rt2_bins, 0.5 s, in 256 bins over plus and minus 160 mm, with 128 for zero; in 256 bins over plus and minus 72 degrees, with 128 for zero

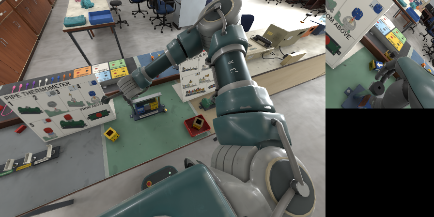R 525 -6 167, 0 -1 -100, 98 17 0, 36, tips 15 21 125, 23 72 125, 6 73 125, -10 40 66, -22 39 59. Base. Head -24 57. Camera 117 -31 658, 49 -22 -84, -41 -91 0

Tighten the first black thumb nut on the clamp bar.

0 128 128 129 127 128 191 160 128 128 128 128 128 128 128 128 128 128 128 128 128 128 128 128 128 128 128 128
